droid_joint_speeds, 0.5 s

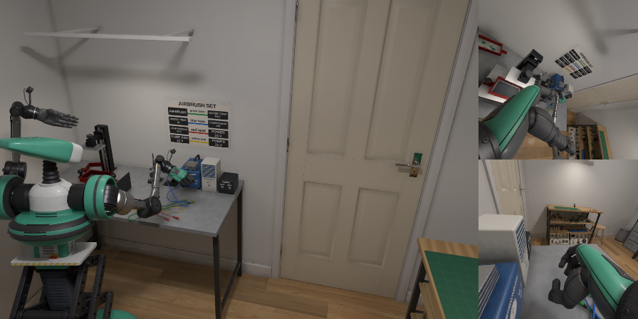R joints 55 26 -12 75 -34 -115 117, 582 -515 97, 29 -49 -82, -67 -72 20, 14, tips 17 26 106, 17 67 108, 7 43 74, -10 40 66, -22 39 59. L joints 95 22 -12 107 90 -98 116, 404 32 548, -24 -96 -15, -89 16 43, 96, tips 15 12 123, 21 -106 124, 4 -106 125, -13 -107 122, -28 -104 102. Torso joints 171. Base. Camera -1251 -783 1097, 91 -1 -42, -1 -100 0

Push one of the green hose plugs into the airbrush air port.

[0.09, -0.63, 0.80, -0.18, -1.02, -0.01, 0.11, 0.85, 0.000, 0.000, 0.000, 0.000, 0.000, 0.000, 0.000, 0.000, 0.000, 0.000, 0.000, 0.000, 0.000, 0.000, 0.000, -0.01, 0.00, 0.00, 0.01, 0.00, 0.00, 0.00, 0.00, 0.000, 0.000, 0.000, 0.000, 0.000, 0.000, 0.000, 0.000, 0.000, 0.000, 0.000, 0.000, 0.000, 0.000, 0.000, 0.002, 0.000, 0.000, 0.000]
